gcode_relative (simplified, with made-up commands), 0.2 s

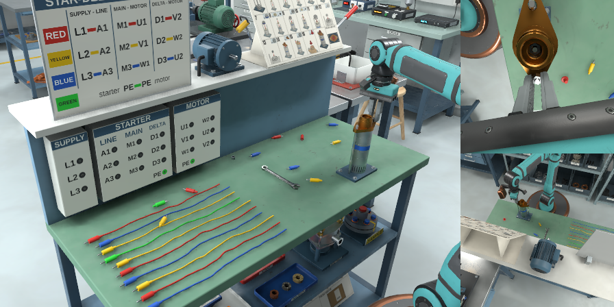R 501 -123 201, 0 0 -100, 97 23 0, 12. Base. Camera -304 1097 811, 70 -53 -48, -60 -80 2

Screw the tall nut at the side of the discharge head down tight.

G91 G1 X0.6 Y-0.8 Z0.0 A0.0 B0.0 C-23.4 S7.0
